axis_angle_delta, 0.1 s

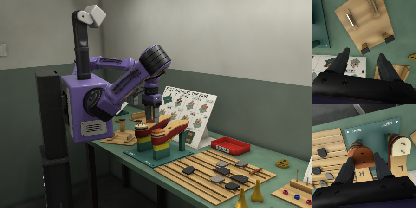R 335 -105 203, 0 -1 -100, -25 97 -1, 48. L 360 260 210, 0 1 -100, -14 99 1, 68. Base. Camera -201 -1442 621, 37 90 -23, 92 -39 -3

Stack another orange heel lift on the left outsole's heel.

right position: -1.1 8.0 0.0; rotation: 0.93 0.30 0.24 0.8; gripper: 4.4
left position: 0.0 0.0 0.0; rotation: -0.99 -0.13 -0.02 0.1
base: 0.0 0.0 0.0
